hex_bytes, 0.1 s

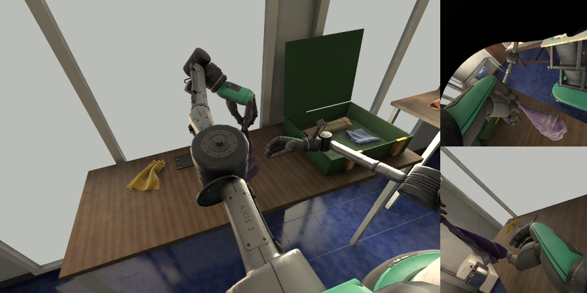R 156 546 599, -76 11 -64, -65 -1 76, 16, tips 16 34 122, 21 63 125, 4 67 125, -13 66 121, -27 68 109. L 47 352 522, 17 98 -6, -94 18 31, 0, tips 13 -44 124, 23 -48 125, 3 -50 126, -12 -47 121, -28 -49 109. Base. Camera 700, -5 63 77, 100 8 0

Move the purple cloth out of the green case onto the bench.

7FB7FA8418128117FBCEE7EA78E82880083D81580081480B800800800800800800800800800800800800FFF800800800800800800800800800800800800800800800800800800
